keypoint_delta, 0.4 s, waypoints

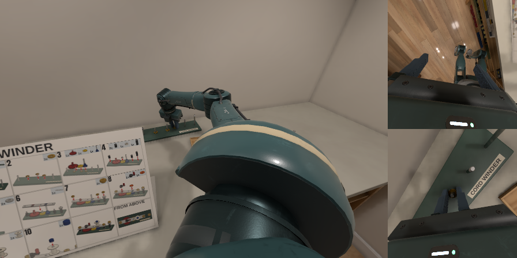R -108 458 705, 11 95 28, 92 1 -40, 21. L -374 154 -242, 0 100 0, 41 0 91, 110. Base. Head -66 34. Camera 492, 0 56 83, 100 0 0

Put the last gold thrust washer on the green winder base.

R500508499509500498491500506 L500501500 B500500500
